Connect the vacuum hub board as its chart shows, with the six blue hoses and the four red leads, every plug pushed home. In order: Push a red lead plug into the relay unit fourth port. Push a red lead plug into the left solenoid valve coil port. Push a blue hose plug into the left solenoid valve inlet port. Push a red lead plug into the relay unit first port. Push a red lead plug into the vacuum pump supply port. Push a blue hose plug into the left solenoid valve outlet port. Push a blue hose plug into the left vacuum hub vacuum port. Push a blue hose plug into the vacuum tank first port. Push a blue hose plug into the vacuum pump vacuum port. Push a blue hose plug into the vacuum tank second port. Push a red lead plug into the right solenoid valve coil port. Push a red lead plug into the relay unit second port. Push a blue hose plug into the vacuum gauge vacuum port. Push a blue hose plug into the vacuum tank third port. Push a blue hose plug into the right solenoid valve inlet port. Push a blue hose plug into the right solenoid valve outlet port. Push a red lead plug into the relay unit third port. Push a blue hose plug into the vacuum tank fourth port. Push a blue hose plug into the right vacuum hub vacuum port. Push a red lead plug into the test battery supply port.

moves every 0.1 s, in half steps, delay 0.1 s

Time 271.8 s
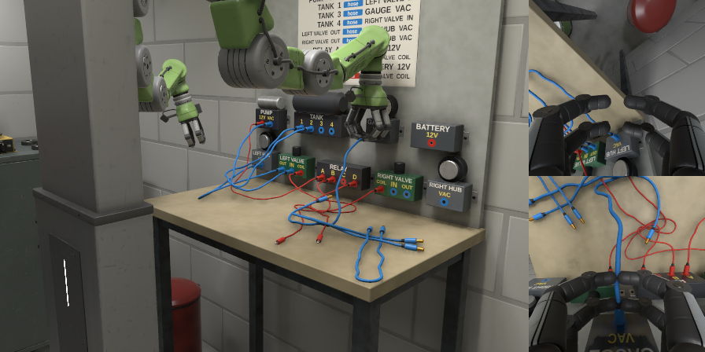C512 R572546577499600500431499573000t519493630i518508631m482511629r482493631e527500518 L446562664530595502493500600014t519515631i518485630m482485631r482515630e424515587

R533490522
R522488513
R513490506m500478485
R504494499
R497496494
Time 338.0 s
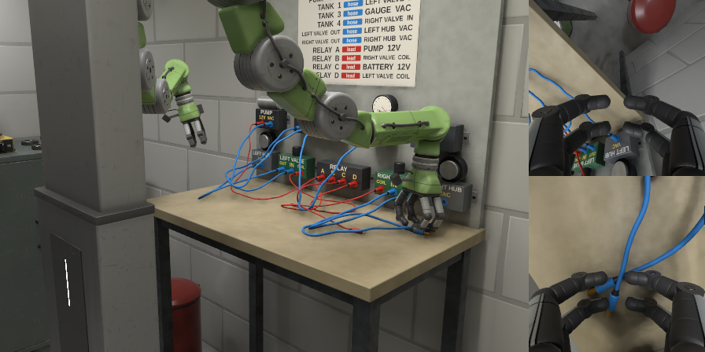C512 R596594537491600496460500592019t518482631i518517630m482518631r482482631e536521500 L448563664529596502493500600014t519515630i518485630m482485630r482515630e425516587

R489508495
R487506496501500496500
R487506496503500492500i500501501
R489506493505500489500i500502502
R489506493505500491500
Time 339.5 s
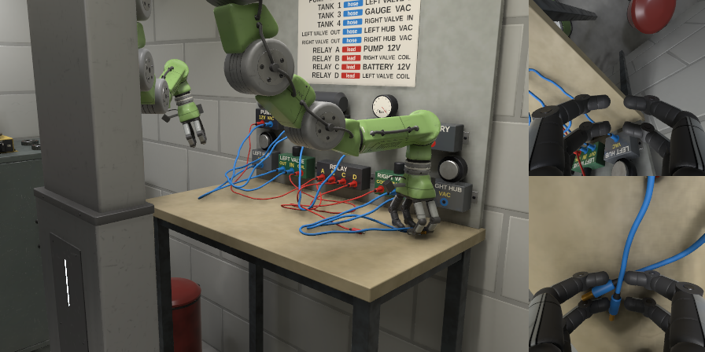C512 R594596536497600499461500592015t518485631i518516630m482515631r482484631e530525497 L447563664529596502493500600014t519515630i518485630m482485630r482515630e425516587

Rt500503500i500495500m500495500r500505500
Rt500503500i500495500m500500499r500499500
Rt500503500i500495500
Rt500504500i500494499m500501499r500500499
R498498498t500504500i500494499
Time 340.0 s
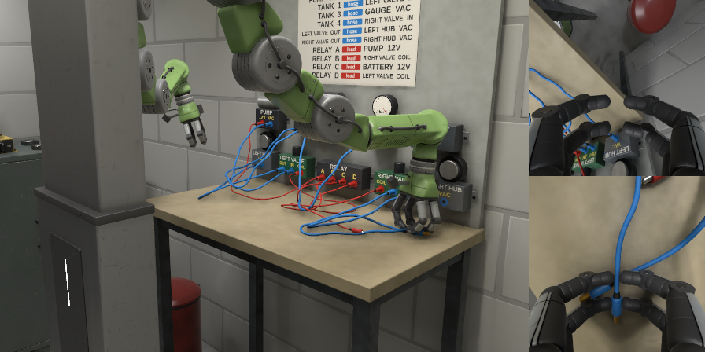C512 R594595536490599496461500592004t518490631i518510631m482513630r482486631e534522499 L448563664529596502493500600014t519515630i518485630m482485630r482515630e425516587

R500496498t500504500i500493499
R500492498t500500499i500497498m500499500
R500488498502500498500t500504496i500492494m500493497r500507496
R500484500503500494500t500508494i500486491m500488494r500513494
R504480501503496492500t500511493i500483489m500486492r500515492
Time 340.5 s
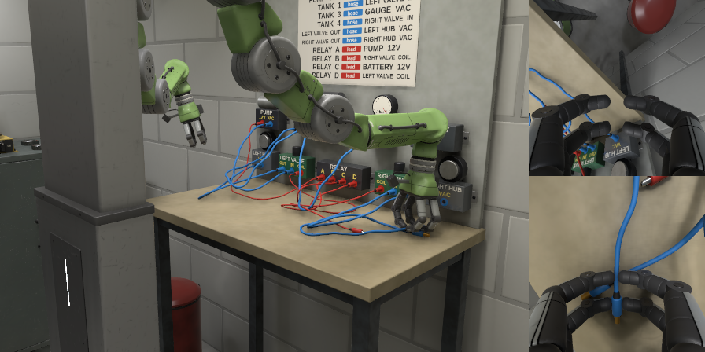C512 R594594536491599496461500592002t518491631i518509632m482512630r482487630e534522499 L448563664529596502493500600014t519515630i518485630m482485630r482515630e425516587

R504478501503494492500
hold
R500494500
R500498498500498500500
R500498498
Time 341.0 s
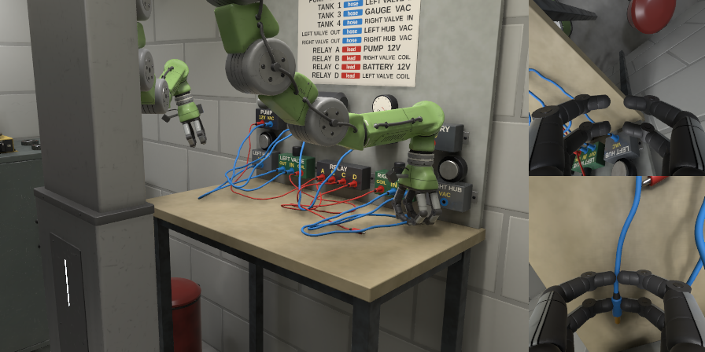C512 R595591537496600498459500591000t518492631i518508631m482511629r482488630e531524498 L447563664529596502493500600014t519515630i518485630m482485630r482515630e425516587

hold
hold
hold
R500510498
R500520498502498498500
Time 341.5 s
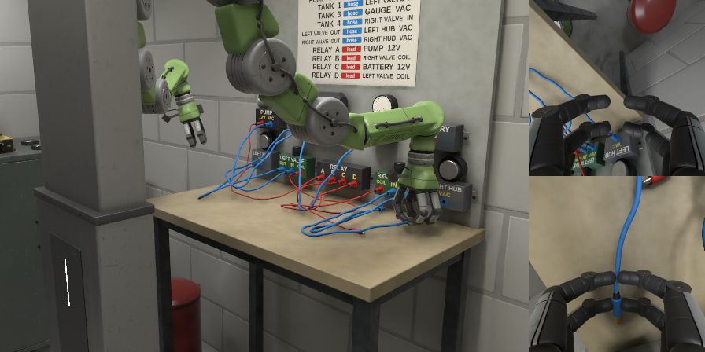C512 R595591537496600498458500591000t518492631i518508631m482511629r482488630e531524498 L448563664529596502493500600014t519515630i518485630m482485630r482515630e425516587

R500524498503498496500
R499522496503498494500
R497516496503500496500
R498508498501500496500
R500502498
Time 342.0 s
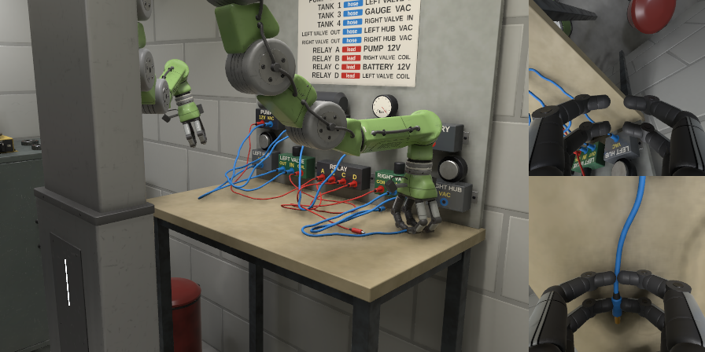C512 R595596537499600500457500590000t518492631i518508631m482511629r482488630e530526497 L448563664529596502493500600014t519515630i518485630m482485630r482515630e425516587

hold
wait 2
R498500498t500508495i500486491m500489494r500512494
Rt500501497i500495495m500496497r500505497
Rt500494499i500505498m500503500r500498500
Rt500491500i500509499m500506501r500495500
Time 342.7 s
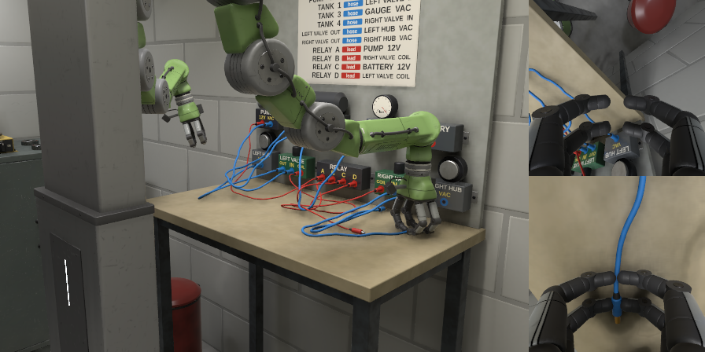C512 R595597537500600500457500590001t518491630i518508631m482511630r482488630e529526497 L448563664529596502493500600014t519515630i518485630m482485630r482515630e425516587

R496500497t500492501i500509500m500506501r500495500
R493500495i500506501r500496501
R489500493t500499501i500502501r500498501
R487500494
R487502494m500499500
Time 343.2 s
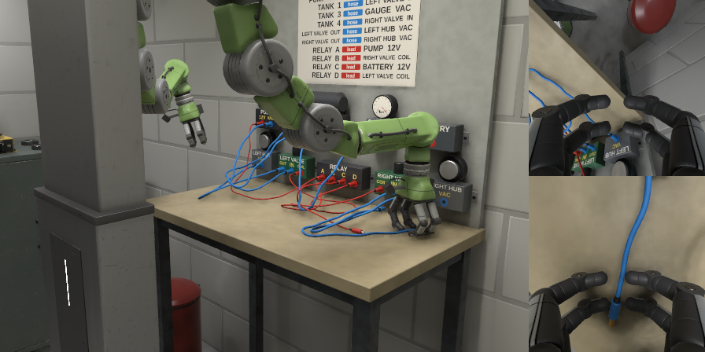C512 R594597536500600500457500590019t518482631i518518630m482518630r482482631e528527496 L448563664529596502493500600014t519515630i518485630m482485630r482515630e425516587

R489502493m500499500
hold
hold
Rr500501500
hold
Rt500503500i500497500m500498500r500503500
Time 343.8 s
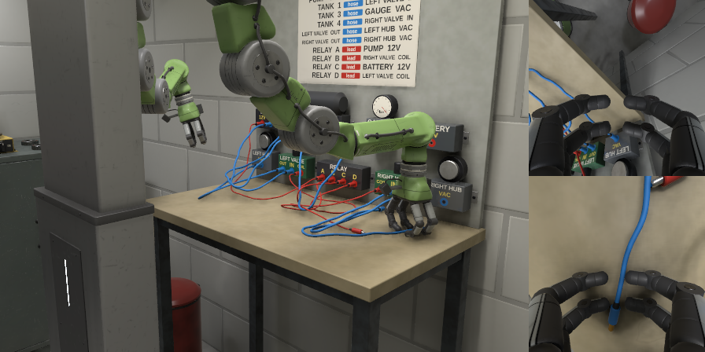C512 R592597536500600500457500590019t518483631i518517631m482517630r482483631e526528495 L447563664529596502493500600014t519515630i518485630m482485630r482515630e425516587

R500504498t500505500i500495500m500495500r500505500
R502504498i500495500r500505500
R502504498t500503500i500495500m500495500r500505500
R502504498500500502500t500503500i500495500m500495500r500505500
R500504498t500503500i500495500m500495500r500505500
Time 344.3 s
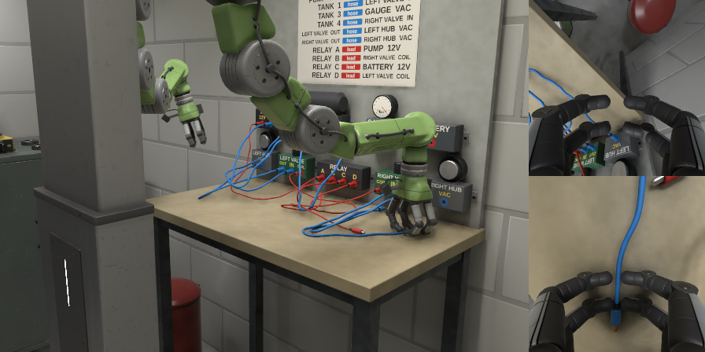C512 R592597536500600500457500590008t518488630i518512630m482511630r482488630e527527495 L447563664529596502493500600014t519515630i518485630m482485630r482515630e425516587

R500504498502500500500t500503500i500495500m500500501r500499500
Rt500504500i500495500m500501500r500499500
R499504496500500500500t500504500i500495500
Rt500504500i500497500
Rt500503497i500494496m500494497r500506497
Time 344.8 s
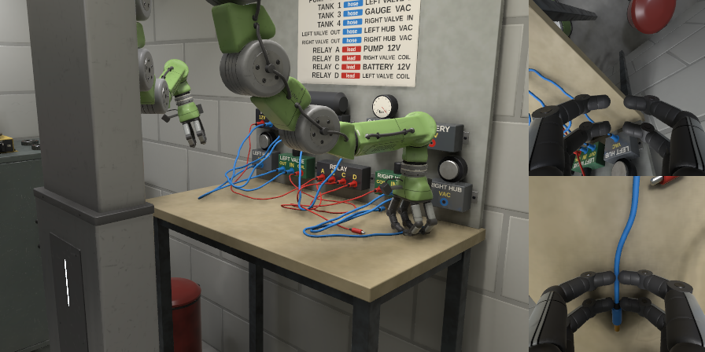C512 R592597536500600501457500590002t518491631i518509632m482511631r482488631e527527495 L447563664529596502493500600014t519515630i518485630m482485630r482515630e425516587

Rt500509493i500484490m500484491r500515491
Rt500514489i500476483m500477485r500522485
Rt500515489i500475482m500477484r500523484
Rt500515489
R499498496
R499476496
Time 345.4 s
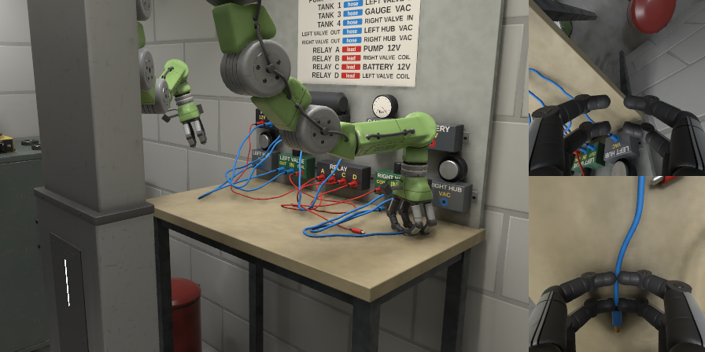C512 R592597536500600500457500590000t518492630i518508630m482508629r482490629e527527495 L447563664529596502493500600014t519515630i518485630m482485630r482515630e425516587

R498446498t500514490i500478484m500480486r500521486
R484412502500498500500t500510493i500483489m500485491r500516491
R465392509502496500500r500515491
R449384513502494500500t500512492i500481487m500483489r500518489
R438386516502492502500t500513491i500479485m500481487r500520487
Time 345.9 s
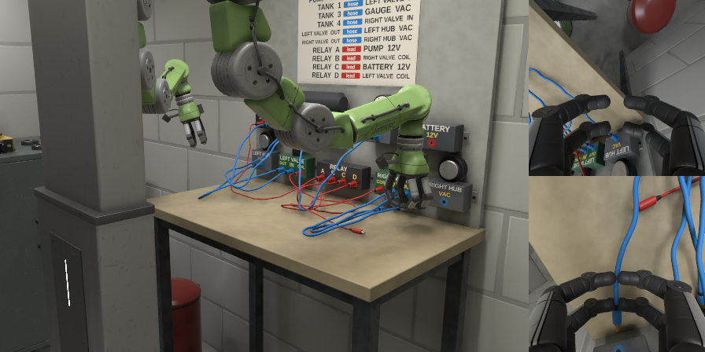C512 R588578537501600502456499590000t518492630i518508630m482508630r482490630e524526494 L448563664529596502493500600014t519515630i518485630m482485630r482515630e425516587

R430390521502492502500t500515490i500477483m500479485r500522485
R425398530502490502500t500516489i500476482m500478484r500523484
R417418543504490501500
R407442557506490503500i500475482
R398466568506490503500
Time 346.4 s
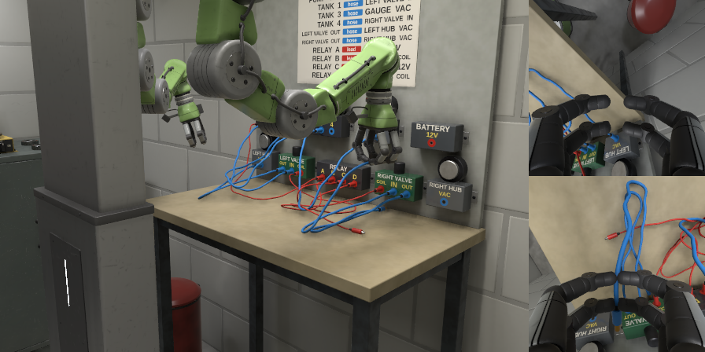C512 R569554544501600505449496586000t518493630i518508630m482508629r482490630e515520494 L447563664529596502493500600014t519515630i518485630m482485630r482515630e425516587

R395480574506490503500
R395488578506490501500
R395490578506490501500
R397492578506490503500
R397490576508490503500
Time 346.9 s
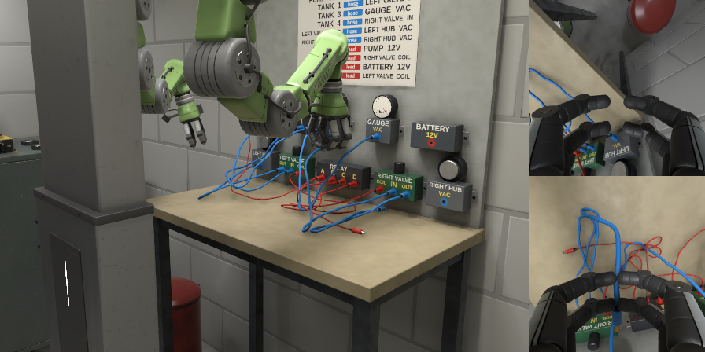C512 R542549564500600510442492581000t518493630i518508630m482508629r482490630e507520497 L447563665529596502493500600014t519515630i518485630m482485630r482515630e425516587

R397490576508490503500
R407490575508488503500
R460490576506484503500
R520490578504480501500
R565494578
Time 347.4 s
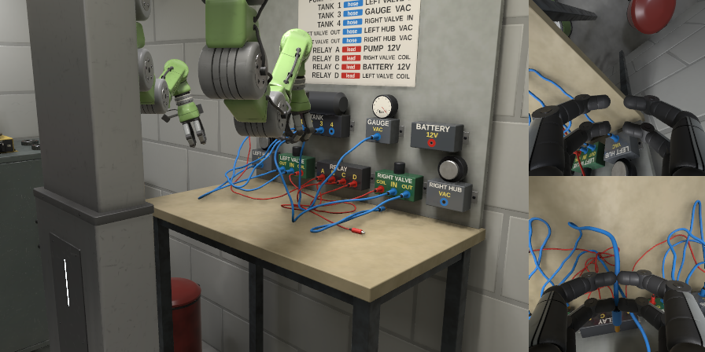C512 R522547584497599515433487573000t518493630i518508630m482508629r482490630e503521507 L447563664529596502493500600014t519515630i518485630m482485630r482515630e425516587

R578500574
R573504561
R556506543
R533504520
R513500504
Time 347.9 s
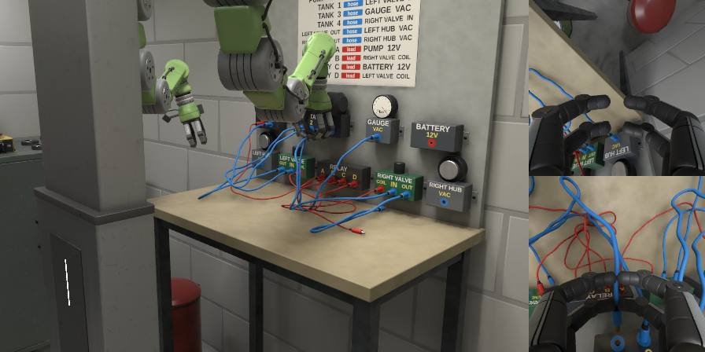C512 R538548601496599514430487570000t518493630i518508630m482508629r482490630e512515524 L448563665529596502493500600014t519515630i518485630m482485630r482515630e425517587

hold
Rt500514490i500477484m500479486r500521486
Rt500511493i500482489m500484491r500516491
Rt500507495i500487492m500489494r500511494
hold
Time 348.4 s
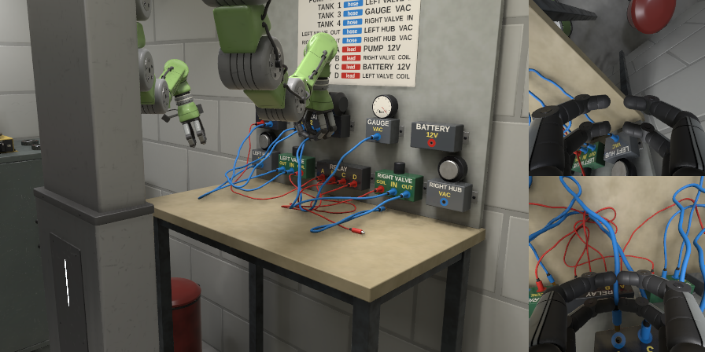C512 R538548601496599515430487570000t518492631i518508631m482508630r482490630e513515525 L447563664529596502493500600014t519515630i518485630m482485630r482515630e425516587

R501498496t500508495i500487492r500512493
hold
hold
hold
hold
R504494501
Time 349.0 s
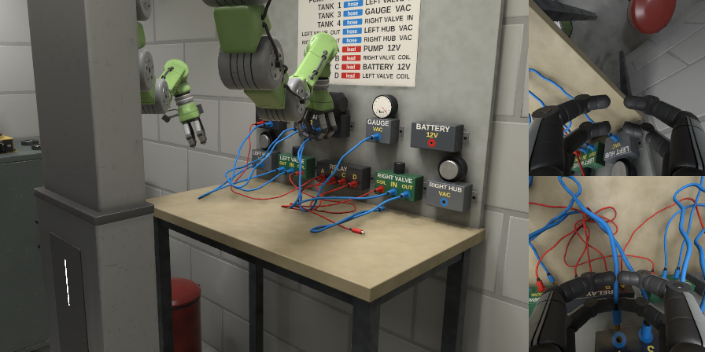C512 R539548601496599515430487570000t518492631i518508631m482508630r482490630e513515525 L447563664529596502493500600014t519515630i518485630m482485630r482515630e425516587

R509488505
R509488505
R506492503
R502496500
hold
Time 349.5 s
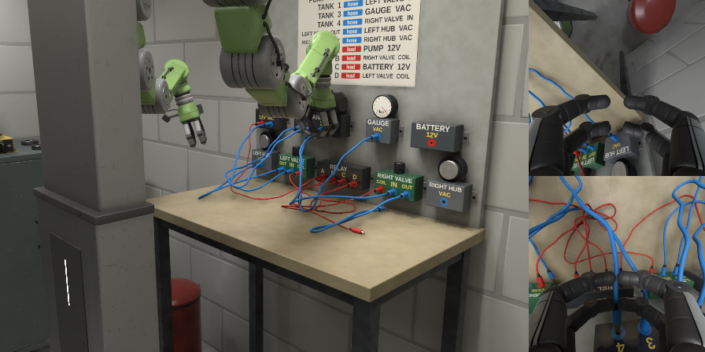C512 R540547603496599515430487570000t518492631i518508631m482508630r482490630e514513527 L447563665529596502493500600014t519515630i518485630m482485630r482515630e425516587

hold
hold
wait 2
R497496496
hold
hold
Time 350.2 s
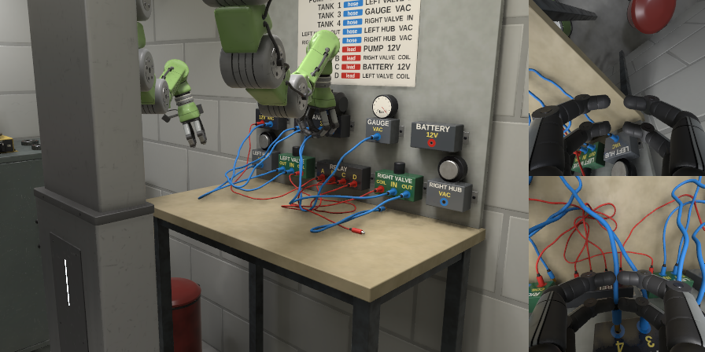C512 R540546603496599515430487570000t518492631i518508631m482508630r482490630e514513527 L447563665529596502493500600014t519515630i518485630m482485630r482515630e425516587

R499498496500498502500
hold
hold
R502498498
R504500501
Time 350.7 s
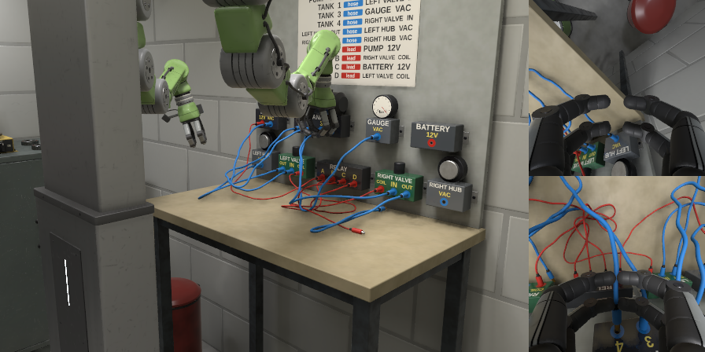C512 R540546603495599515430486570000t518492631i518508631m482508630r482490630e515513527 L447563665529596502493500600014t519515630i518485630m482485630r482515630e425516587

R506500503
R509498505502500500500
R509498507504500497500
R509496507505500495500
Rt500509494i500485491m500488492r500514492
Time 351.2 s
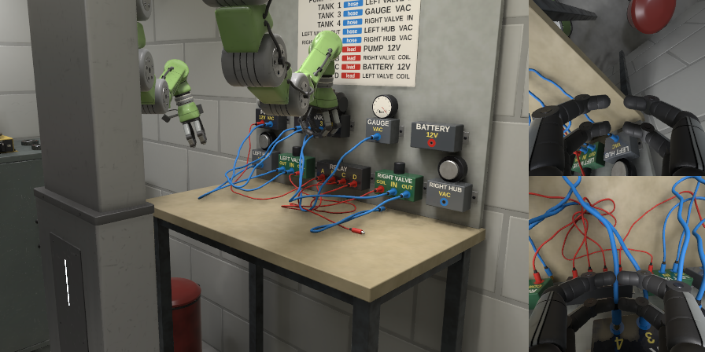C512 R542547605496599516429486569000t518492631i518508631m482508630r482490630e515512528 L447563664529596502493500600014t519515630i518485630m482485630r482515630e425516587

R506496501t500511493i500483489m500485490r500516490
Rt500512491i500481487m500483488r500518488
R504498501t500514490i500479485m500481486r500520486
R504496501t500516488i500476482m500478484r500523484
R508496503502500498500t500517488i500475481m500477483r500524483
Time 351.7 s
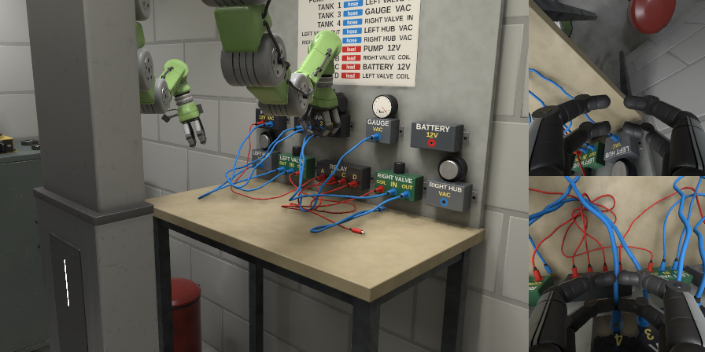C512 R542546605497598518429486569000t518492631i518508631m482508630r482490630e515512528 L447563664529596502493500600014t519515630i518485630m482485630r482515630e425516587

R513496506503500496500
R517494508503500496500
R522492511
R526492515
R531492518
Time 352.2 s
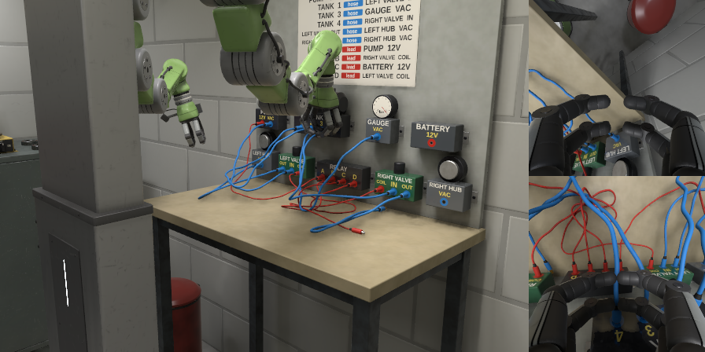C512 R544546606499598519429486569000t518493631i518508631m482508630r482490630e516512528 L447562664529596502493500600014t519515630i518485630m482485630r482515630e425516587

R533492518
R535490522
R528492516
R519494510
R508496503
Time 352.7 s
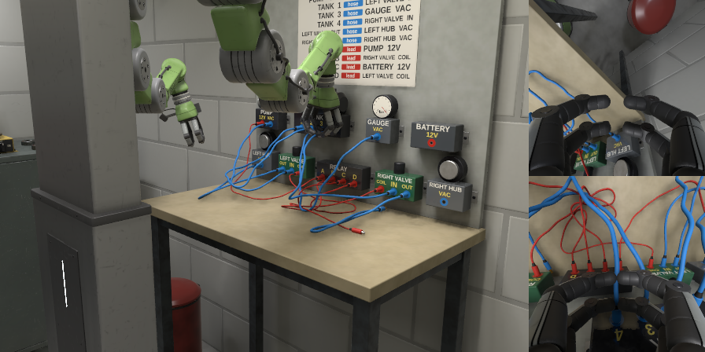C512 R544546607499598519429486569000t518493631i518508631m482508630r482490630e517511530 L446562663530595502492500600014t519515630i518485630m482485630r482515630e425516587

R499496496
R499496496
hold
hold
hold
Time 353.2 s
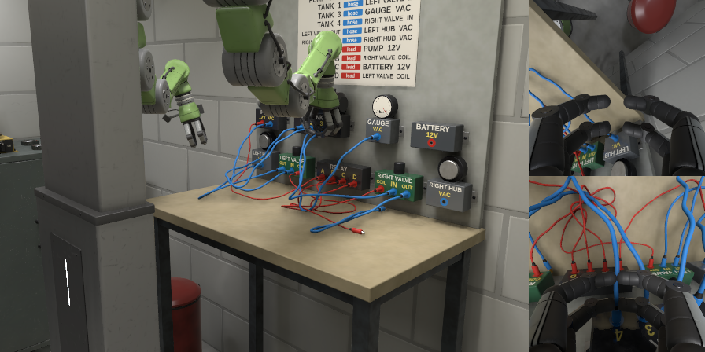C512 R544546607500598519429486569000t518493631i518508631m482508630r482490630e515513528 L448563665529596502493500600014t519515630i518485630m482485630r482515630e425516587

Rt500516488
Rt500511492i500482487m500484489r500517489
R499494496t500501497i500495495m500496496r500505496
R497488494t500494499i500506499m500506500r500496500
R488470483t500493500i500507500m500507500r500495500
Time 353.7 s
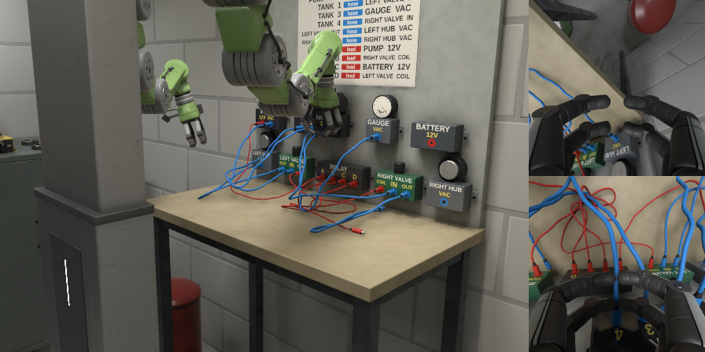C512 R544546606500598519429486569002t518491630i518509630m482509630r482490630e515512528 L447563665529596502493500600014t519515630i518485630m482485630r482515630e425516587

R476452469t500494501i500507501m500507501r500495501
R453458438t500497501i500504501m500504501r500497501
R438478411498498500500i500501500m500501500
R433504392494498503500t500501500
R441522387492498503500
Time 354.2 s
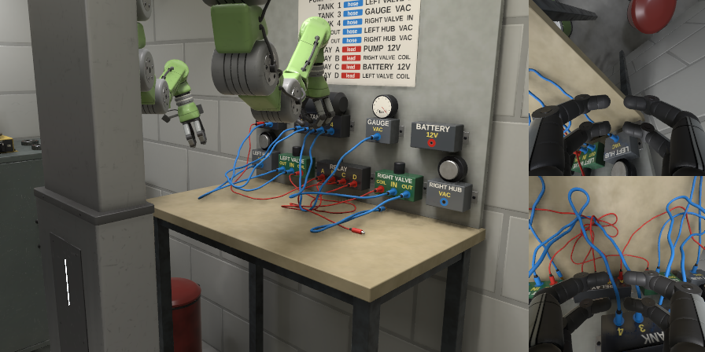C512 R534538593500598519429486569015t518484631i518515630m482515630r482485631e510515520 L447563665529596502493500600014t519515630i518485630m482485630r482515630e425517587

R458536382489498506500
R478542380487496506500
R509546384485496506500
R538550388483496506500
R561556399479496507500
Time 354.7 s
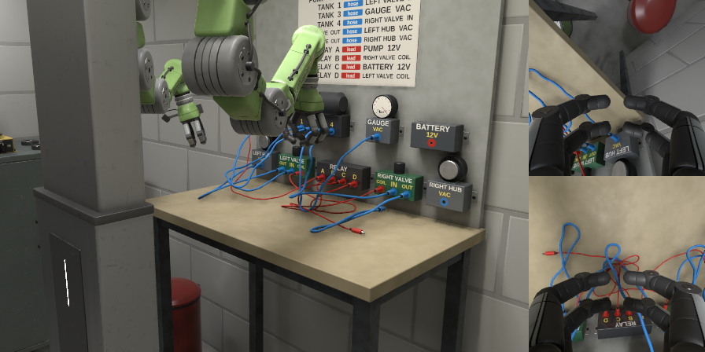C512 R529548563496599511427490568014t518485631i518515630m482515630r482485631e502519496 L447563664529596502493500600014t519515630i518485630m482485630r482515630e425516587

R575560409479496507500
R583568424480496505500
R582578437484496504500
R579590455486496502500
R571596472488496502500
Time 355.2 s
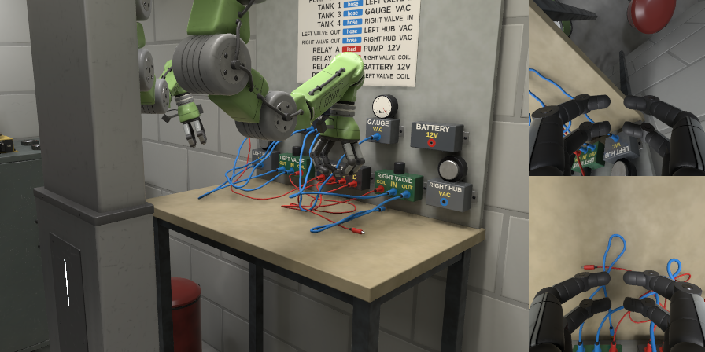C512 R549565544491599495425496566014t518485631i518515630m482515630r482485631e505520490 L447563665529596502493500600014t519515630i518485630m482485630r482515630e425516587

R554586485
R535566489496498499500
R515538494
hold
hold
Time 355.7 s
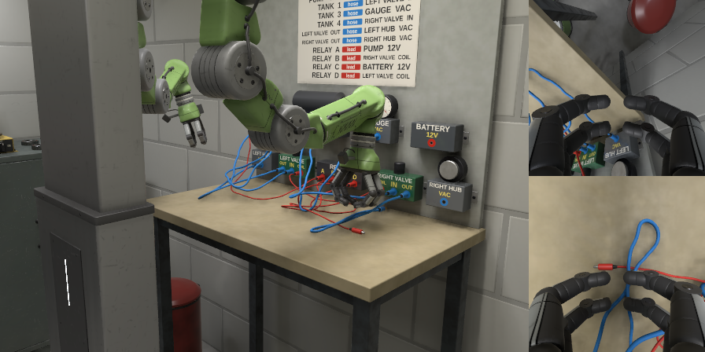C512 R560582542490599489424500565014t518485631i518515630m482515630r482485631e511527494 L448563665529596502493500600014t519515630i518485630m482485630r482515630e425516587

hold
R503512520507494495500t500499500m500501500
R506528542513490488500
R507540541515492488500
R506546527515496488500
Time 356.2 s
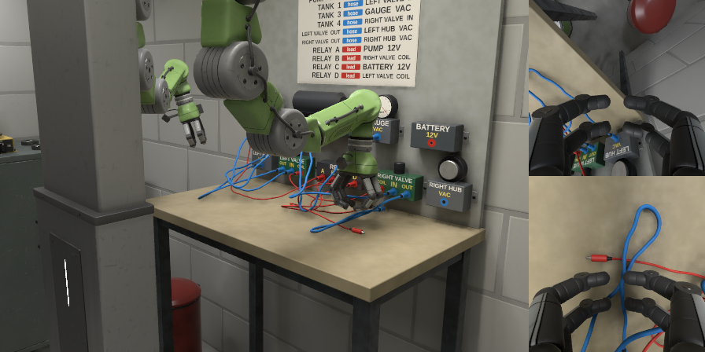C512 R560586547495600494421500562015t518484631i518515630m482516630r482485631e511529494 L447563664529596502493500600014t519515630i518485630m482485630r482515630e425516587

R504544512
R501534504
R500520500r500499500
R499508496502500500500
hold
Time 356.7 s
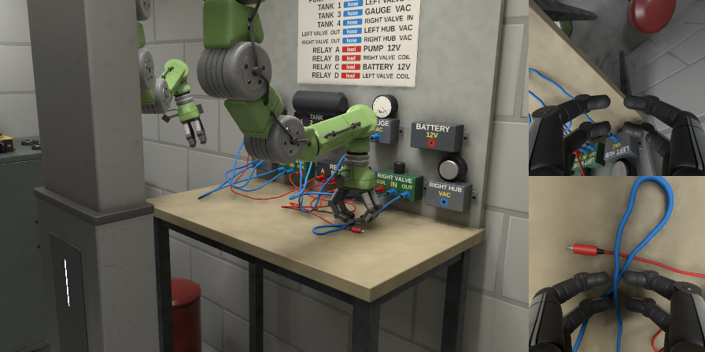C512 R561594550499600499421500561015t518484631i518515630m482516630r482484631e509532494 L447563664529596502493500600014t519515630i518485630m482485630r482515630e425516587

hold
R498500498
Rt500503500i500497500m500498500r500503500
R499506496t500505500i500495500m500495500r500505500
R501510496502500498500r500505500
R499508496t500504500i500495500m500495500r500505500
